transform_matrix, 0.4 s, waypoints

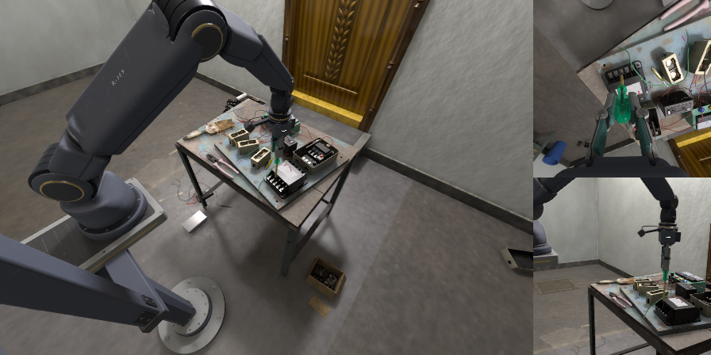R 570 -86 239, -1 2 -100, 45 89 1, 20. Camera 166 -408 721, 47 43 -77, 68 -74 0
matrix: -0.893 0.450 -0.010 0.570 0.450 0.893 0.015 -0.086 0.016 0.009 -1.000 0.239; gripper: 0.020

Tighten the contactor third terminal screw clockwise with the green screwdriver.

matrix: -0.893 0.450 -0.009 0.569 0.450 0.893 0.015 -0.087 0.015 0.009 -1.000 0.236; gripper: 0.001
